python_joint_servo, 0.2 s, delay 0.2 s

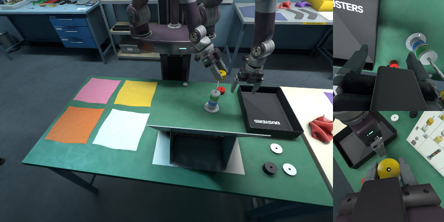R joints -60 28 28 96 0 -18 -1, 334 280 1049, 36 62 -70, 87 -50 0, 48. L joints 37 25 32 100 0 23 -37, 347 403 969, 0 0 -100, 0 -100 0, 94. Torso joints 806. Base. Camera 981 114 1503, -64 -12 -76, -14 99 -4
right.servo_j([-1.043, 0.481, 0.497, 1.683, 0.003, -0.318, -0.009])
right.gripper.move(0.048)
left.servo_j([0.639, 0.435, 0.567, 1.740, -0.001, 0.401, -0.638])
left.gripper.move(0.094)
torso.move(0.806)
base.move(0.000, 0.000, 0.000)

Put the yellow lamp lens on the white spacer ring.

right.servo_j([-1.045, 0.508, 0.510, 1.670, 0.007, -0.347, -0.011])
right.gripper.move(0.039)
